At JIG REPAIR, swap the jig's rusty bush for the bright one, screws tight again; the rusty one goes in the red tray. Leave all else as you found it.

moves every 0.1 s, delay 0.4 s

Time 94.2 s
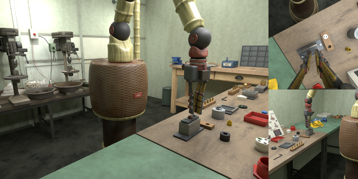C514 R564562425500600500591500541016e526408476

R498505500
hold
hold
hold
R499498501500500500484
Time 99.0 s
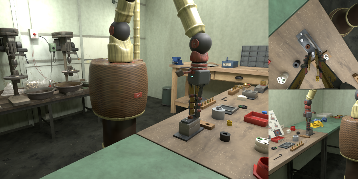C514 R566566429500600499495501600014e528411476

R496498499500548500500
R497499500500530500500
R498499500500509500500
R500498501500479500500
R501498502500453500500
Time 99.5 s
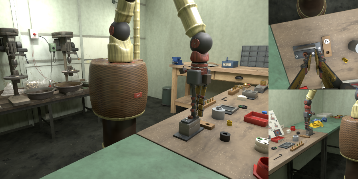C514 R566566427500600500589501546014e528411475

R501498503500441500496
R501498503500440500500
R501498504500440500500
R500498504500439500500
R499498504500439500500
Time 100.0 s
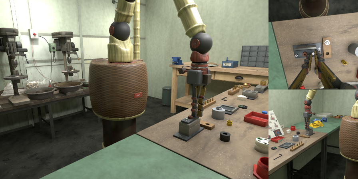C514 R566566427500600500559500581009e528411475

R499498504500440500500
R498498504500440501500
R497499504500441501500
R497499503500444500500
R497499503500451500510
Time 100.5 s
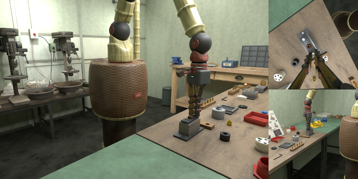C514 R566566429500600500454500589009e528411476

R498499502500470500505
R499499502500492500500
R500499501500522500500
R501499500500546500500
R502498499500558499500
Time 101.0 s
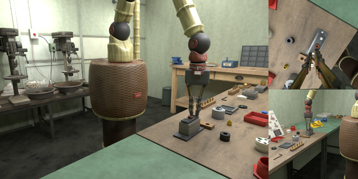C514 R565566430500600500402500520009e528410476

R501498498500560499500
R500498497501561499500
R500498497501561499500
R500498497500560500500
R498498497500560500500
